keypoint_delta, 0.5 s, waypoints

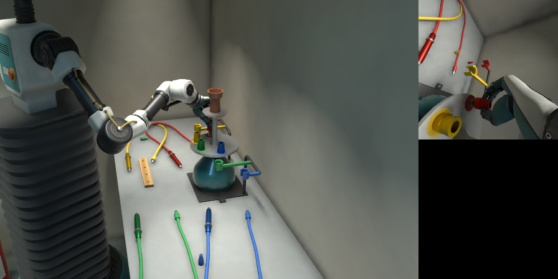R 10 679 1527, 54 84 -5, 9 0 100, 18, tips 14 27 124, 24 60 125, 6 60 125, -10 43 56, -22 42 51. Base. Camera 922, 0 44 90, 100 -1 0

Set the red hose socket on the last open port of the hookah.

R496520499507494512505495484t501520494i498493497m499488495r500500500l501499501 B500500500
